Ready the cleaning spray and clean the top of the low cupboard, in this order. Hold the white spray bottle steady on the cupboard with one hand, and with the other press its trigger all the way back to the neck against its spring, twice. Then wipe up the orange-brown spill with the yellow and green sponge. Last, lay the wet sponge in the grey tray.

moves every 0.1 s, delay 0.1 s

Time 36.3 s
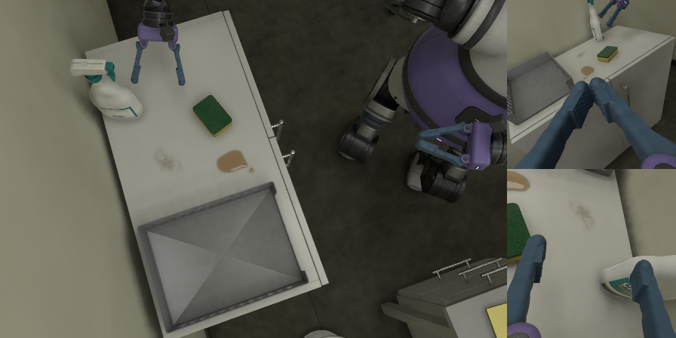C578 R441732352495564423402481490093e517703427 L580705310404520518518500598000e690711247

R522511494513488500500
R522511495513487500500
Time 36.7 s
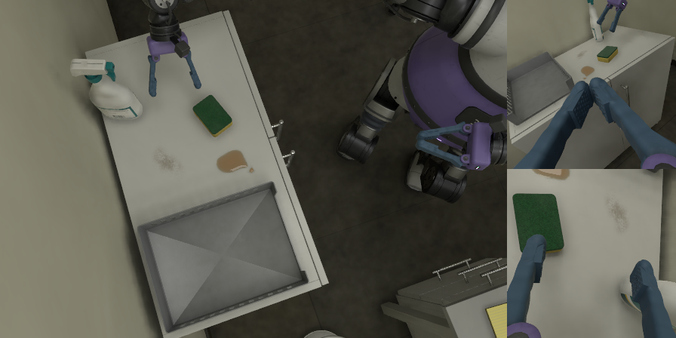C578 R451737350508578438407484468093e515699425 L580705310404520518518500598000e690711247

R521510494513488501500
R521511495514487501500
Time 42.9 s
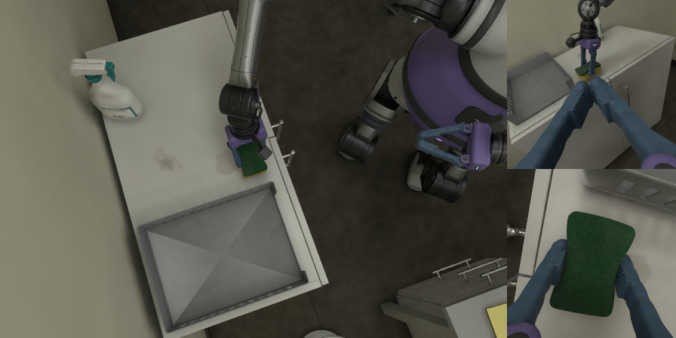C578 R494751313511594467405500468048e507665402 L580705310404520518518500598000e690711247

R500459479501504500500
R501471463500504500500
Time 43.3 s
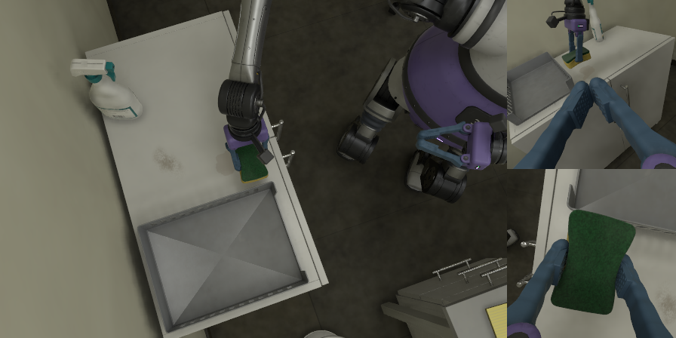C578 R495736301508594467403500474048e508654389 L580705310404520518518500598000e690711247

R502500446500506500500
R502504446499505500500
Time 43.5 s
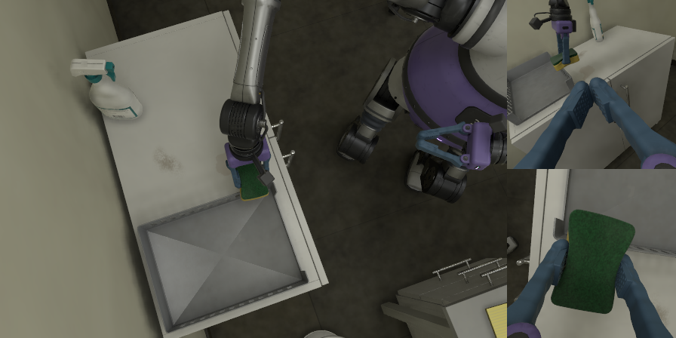C578 R495735290507594467402500479048e509651376 L580705310404520518518500598000e690711247

R501516452499504500500
R501525461499504500500
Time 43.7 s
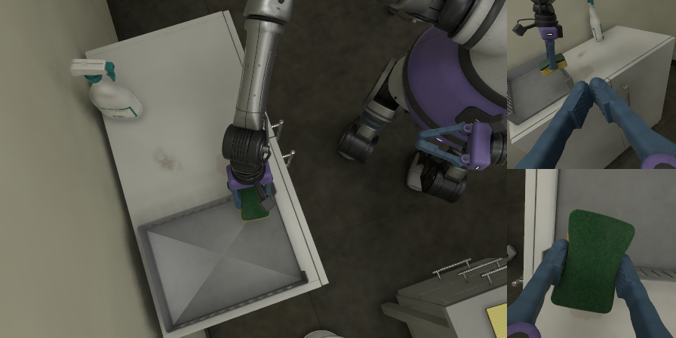C578 R496737278506594467402500482048e510653364 L580705310404520517518500598000e690711247

R500519477
hold
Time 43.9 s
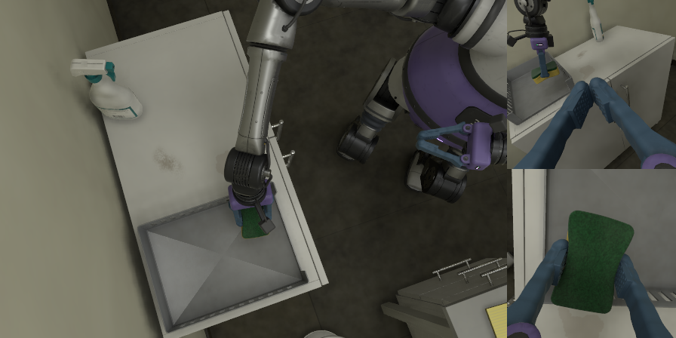C578 R496743271506594467401501484048e511655358 L580705310404521517518500598000e690711247

hold
hold
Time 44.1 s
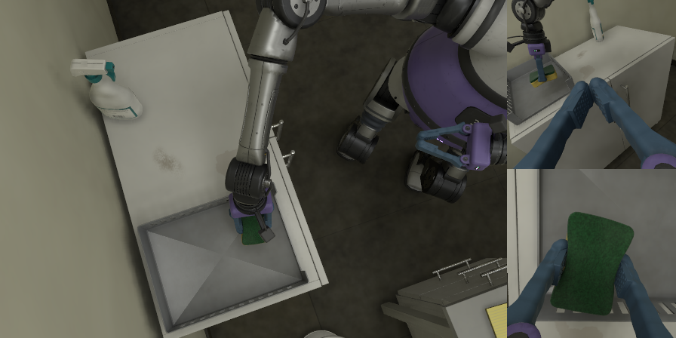C578 R496743270505594467401500485048e511655358 L580705310404520518518500598000e690711247

hold
hold
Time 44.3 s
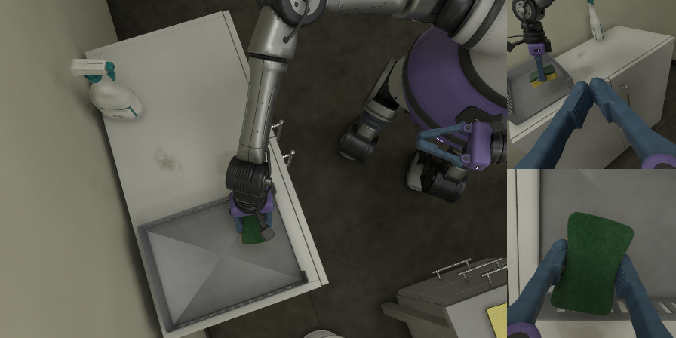C578 R496743270505594466401500485048e511655358 L580705310404520518518500598000e690711247

hold
R499499501
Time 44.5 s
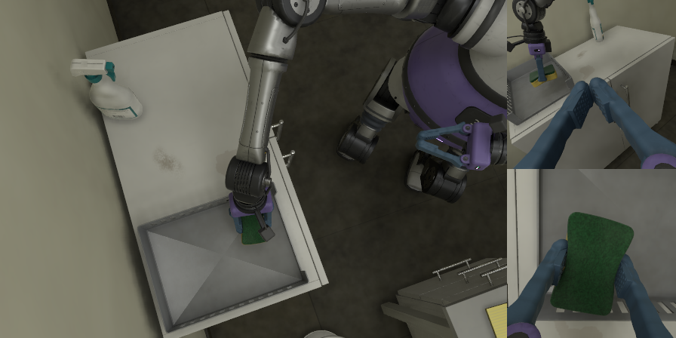C578 R496743270505594466401500485048e511655358 L580705310404520518518500598000e690711247

hold
hold
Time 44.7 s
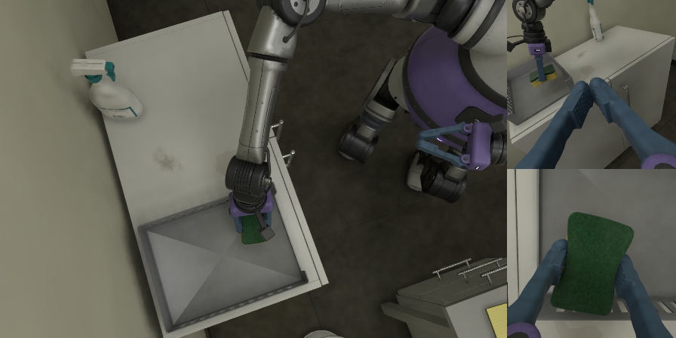C578 R496743270505594466401500485048e511655358 L580705310404520518518500598000e690711247

hold
R500520500
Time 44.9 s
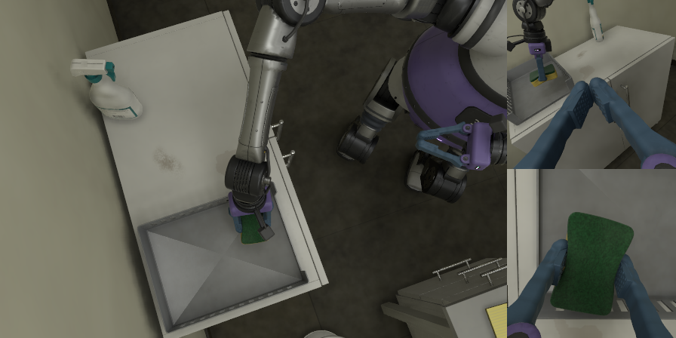C578 R496743270505594466401500485048e511655358 L580705310404520518518500598000e690711247

R500539500
R499541500
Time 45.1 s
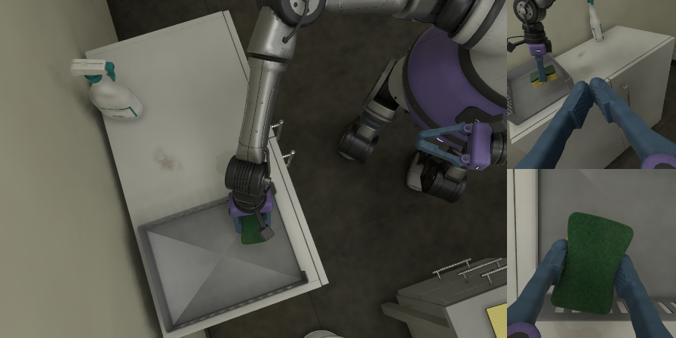C578 R496749270505594466401500485048e510659356 L580705310404520518518500598000e690711247

R500529499500500500536
R501515500
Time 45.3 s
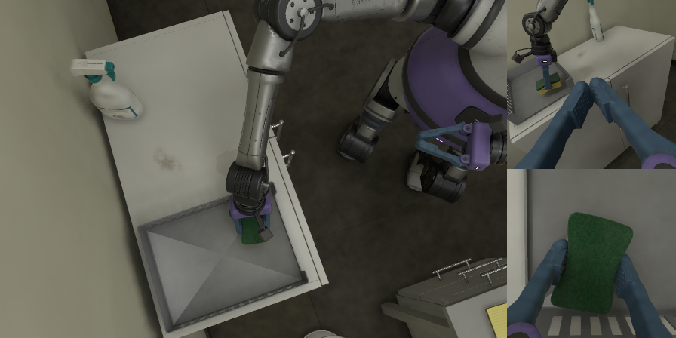C578 R495757270505594467401500485048e510663354 L580705310404521518518500598000e690711247

hold
hold
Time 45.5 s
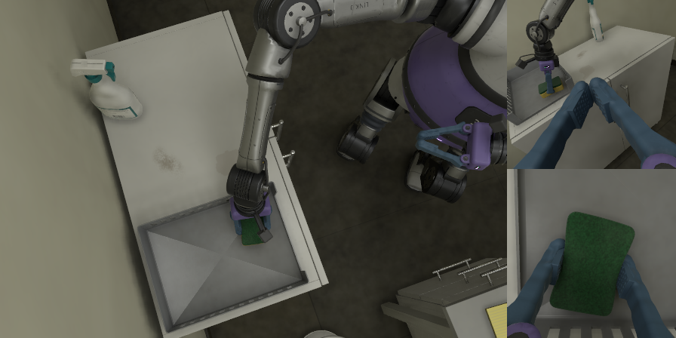C578 R496759270505594467401500485073e510663353 L580705310404520518518500598000e690711247

hold
hold
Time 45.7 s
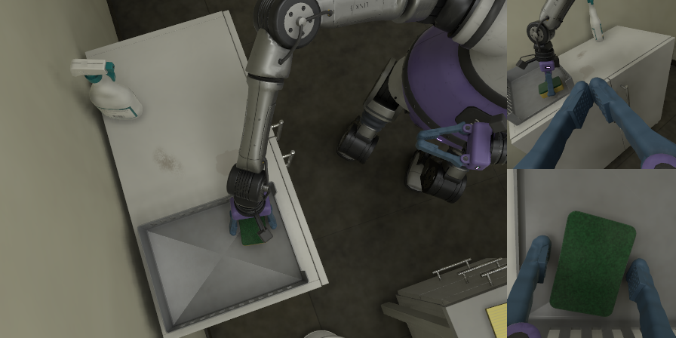C578 R496759270505594467401500485084e510663353 L580705310404520518518500598000e690711247

hold
hold
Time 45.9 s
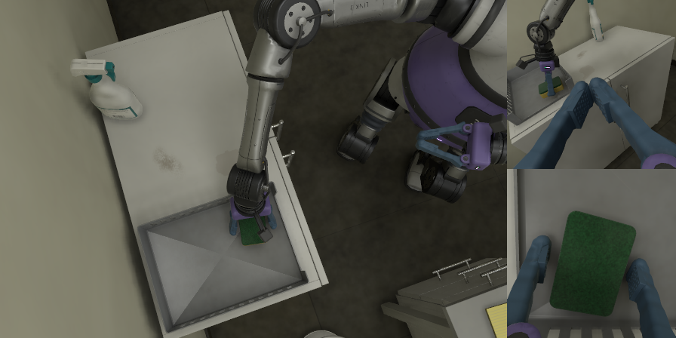C578 R496759270505594467401500485084e510663353 L580705310404520518518500598000e690711247

hold
hold
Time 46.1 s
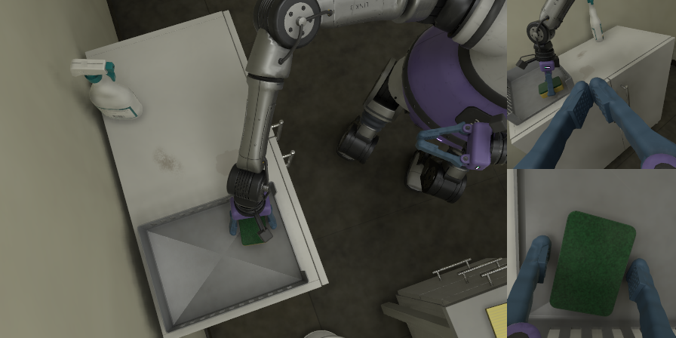C578 R496759270505594467401500485084e510663353 L580705310404520518518500598000e690711247

R500500499
hold
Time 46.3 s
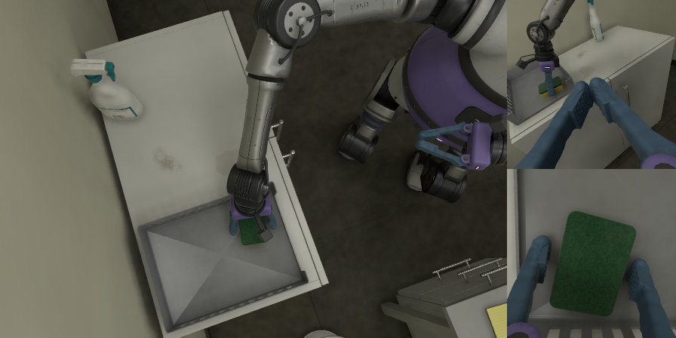C578 R496759270505594467401500485084e510663353 L580705310404520518518500598000e690711247

hold
hold
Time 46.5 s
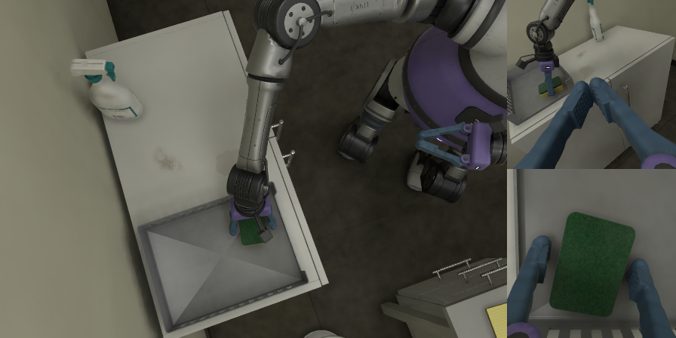C578 R496759270505594467401500485084e510663353 L580705310404520518518500598000e690711247

R499482507
R498464515
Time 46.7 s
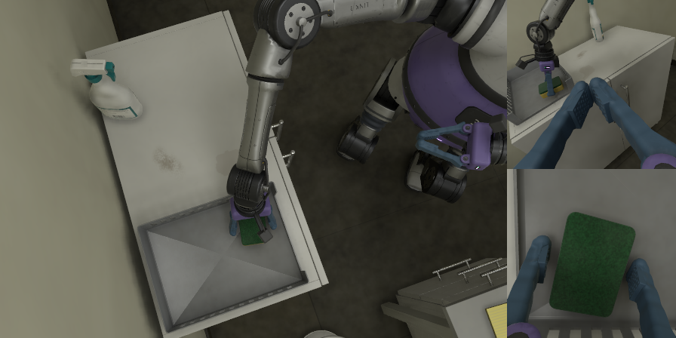C578 R496759270505594467401500484084e510661355 L580705310404520518518500598000e690711247

R497454522
R497454526
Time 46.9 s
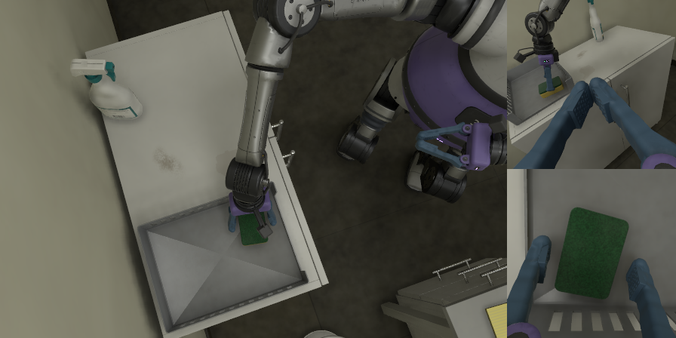C578 R495749274505594466401500485084e510656362 L580705310404520518518500598000e690711247

R496455528
R496459528e500488539
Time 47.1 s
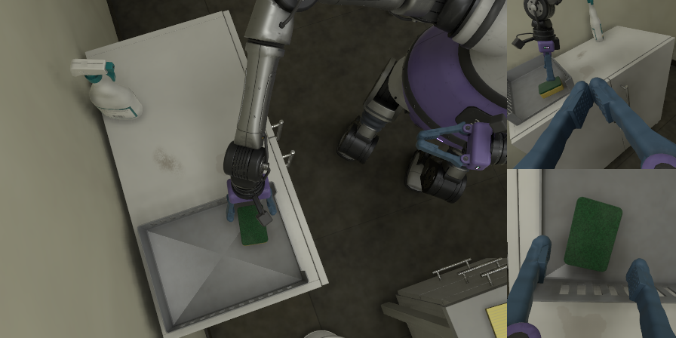C578 R494739280505594466401500485084e510651371 L580705310404520518518500598000e690711247

R497475518e500495525 L500500500
hold
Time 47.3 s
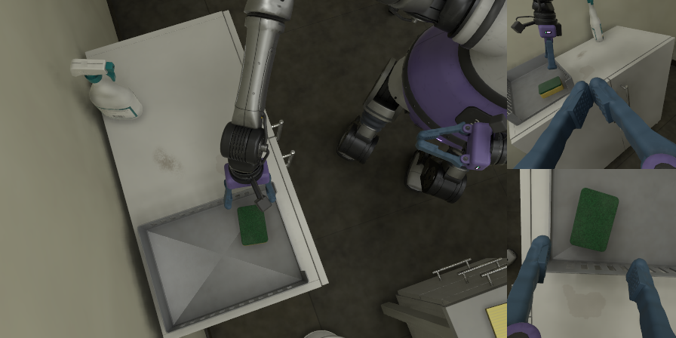C578 R494730286505594466401500485084e510650377 L580705310404520518518500598000e690711247

hold
R500500499500500500500
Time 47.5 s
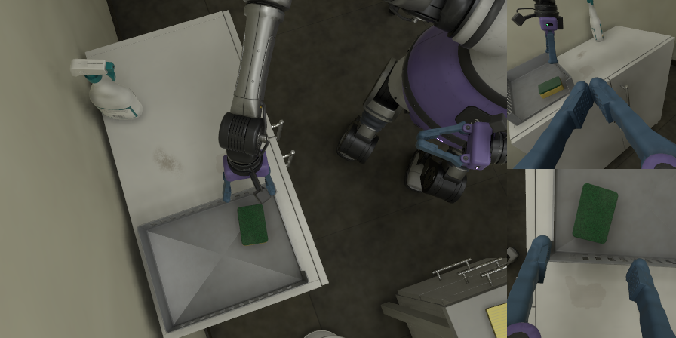C578 R493730286505594466401500485084e510650377 L580705310404520518518500598000e690711247

L500500501500500500540
L500500500500500500540
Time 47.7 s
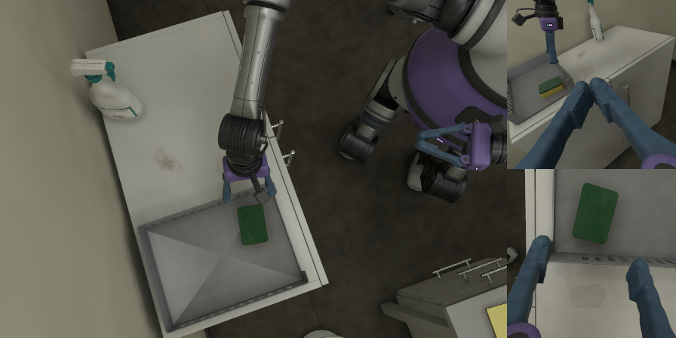C578 R493730286505594466401500485084e510650377 L580705310404520518518500598000e690711247

L500500500500500500540
L500500500500500500540
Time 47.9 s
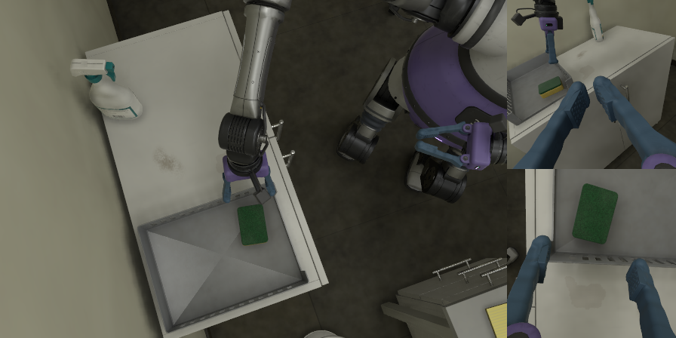C578 R493730286505594466401500485084e510650377 L580705310404520518518500598032e690711247

R500500501 L500500500500500500540
L500500500500500500530
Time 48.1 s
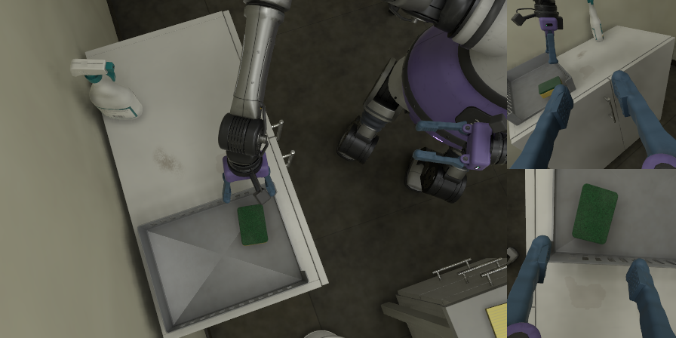C578 R493730286505594466401500485084e510650377 L580705310404520518518500598067e690711247

hold
hold
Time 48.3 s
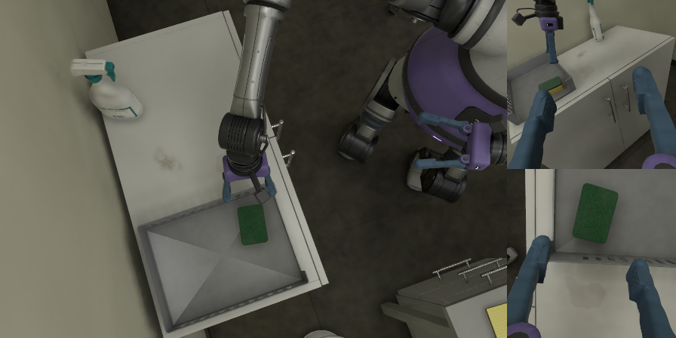C578 R493730286505594466401500485084e510650377 L580705310404520518518500598085e690711247

hold
hold
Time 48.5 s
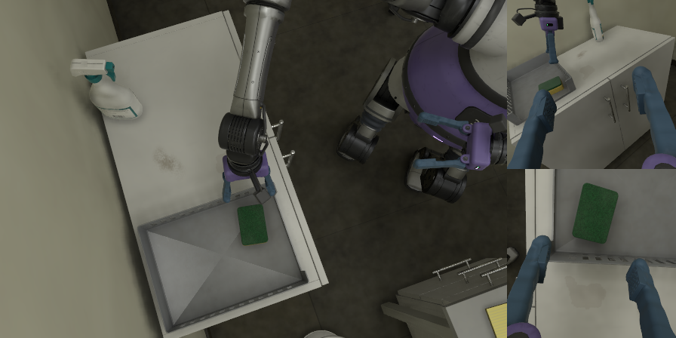C578 R493730286505594466401500485084e510650377 L580705310404520518518500598085e690711247

hold
hold
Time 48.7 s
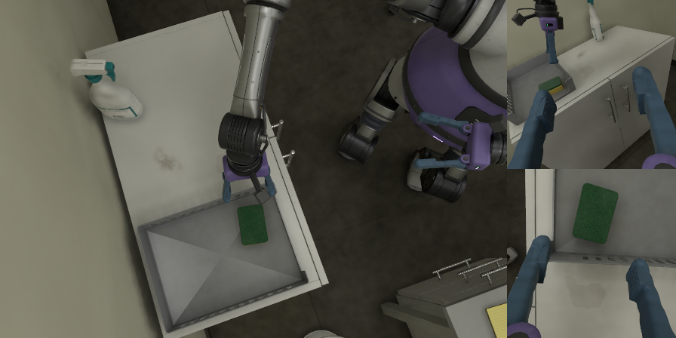C578 R493730286505594466401500485084e510650377 L580705310404520518518500598085e690711247

hold
hold
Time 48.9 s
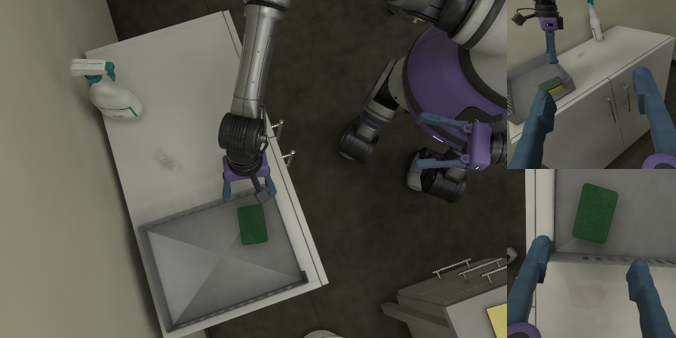C578 R493730286505594466401500485084e510650377 L580705310404520518518500598085e690711247

hold
hold
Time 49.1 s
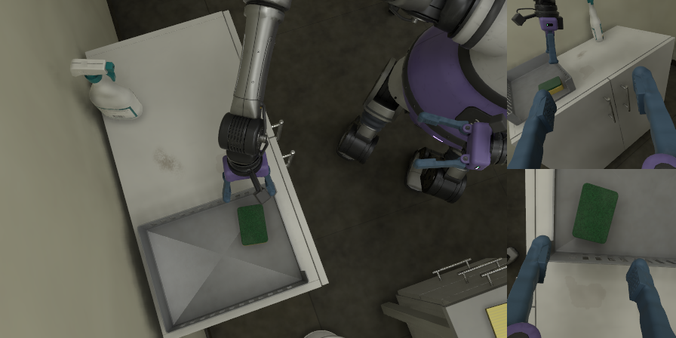C578 R493730286505594466401500485084e510650377 L580705310404520518518500598085e690711247

hold
hold
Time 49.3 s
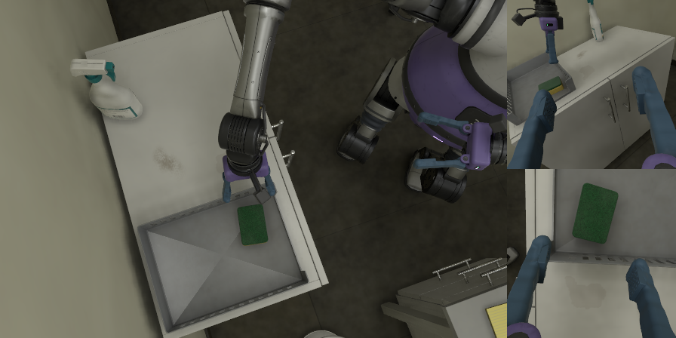C578 R493730286505594466401500485084e510650377 L580705310404520518518500598085e690711247

hold
hold
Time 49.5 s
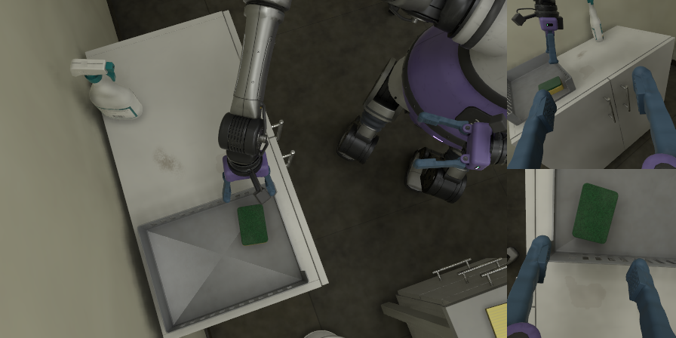C578 R493730286505594466401500485084e510650377 L580705310404520518518500598085e690711247

hold
hold
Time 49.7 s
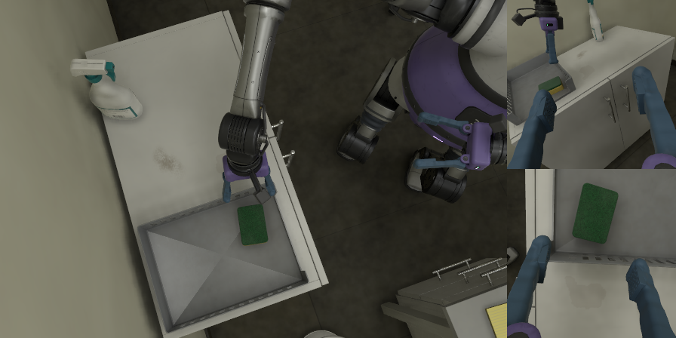C578 R493730286505594466401500485084e510650377 L580705310404520518518500598085e690711247

done
